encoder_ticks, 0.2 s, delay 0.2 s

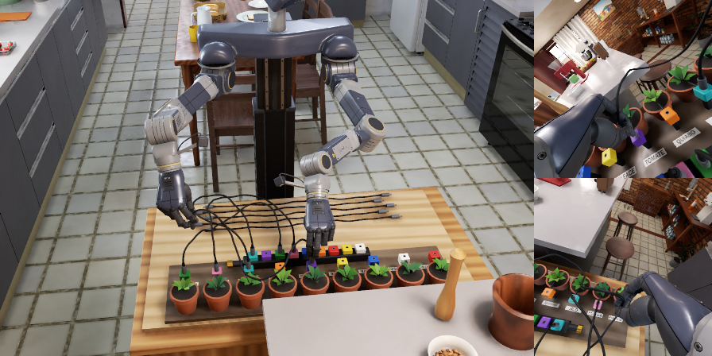R joints 25 92 -49 27 63 -80 15, 719 -296 263, -11 31 -94, 97 -19 -18, 0, tips 16 40 124, 24 50 125, 7 57 126, -10 42 57, -22 41 52. L joints 4 74 -67 49 30 -55 45, 741 14 140, 24 -4 -97, -97 7 -24, 0, tips 19 -44 123, 23 -52 125, 7 -57 127, -11 -43 56, -22 -41 52. Torso joints 625. Base. Camera 1816 -194 1125, -82 7 -56, 9 100 -2
2329,3099,1493,2350,2761,1138,2218,0,16,40,124,24,50,125,7,57,126,-10,42,57,-22,41,52,2099,2888,1288,2606,2394,1423,2559,0,19,-44,123,23,-52,125,7,-57,127,-11,-43,56,-22,-41,52,625,0,0,2048

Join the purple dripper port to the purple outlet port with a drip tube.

2319,3104,1492,2327,2762,1144,2209,0,16,47,122,23,48,124,6,52,123,-10,42,58,-21,41,53,2091,2872,1284,2581,2389,1442,2558,0,16,-49,121,23,-49,124,6,-48,123,-11,-43,56,-21,-41,52,624,0,0,2048
